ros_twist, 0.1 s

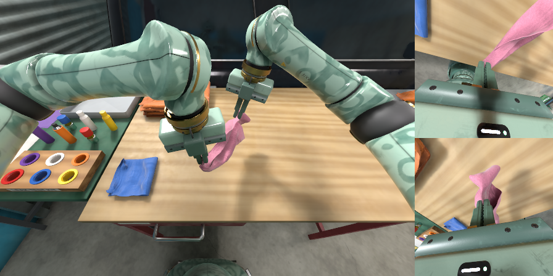R 546 -99 969, -2 14 -99, -39 -91 -13, 3. L 378 12 973, 2 -14 -99, 15 -98 14, 3. Base. Head 0 49. Camera 197 0 1250, 66 0 -75, 0 -100 0

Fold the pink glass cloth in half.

right_twist: {linear: {x: -0.016, y: -0.012, z: 0.045}, angular: {x: -0.10, y: 0.00, z: -0.33}}
right_gripper: {position: 0.001}
left_twist: {linear: {x: 0.019, y: 0.044, z: 0.038}, angular: {x: -0.08, y: -0.07, z: -0.64}}
left_gripper: {position: 0.005}
cmd_vel: {linear: {x: 0.000, y: 0.000}, angular: {z: 0.00}}
head: {pan: 0.00, tilt: 0.00}
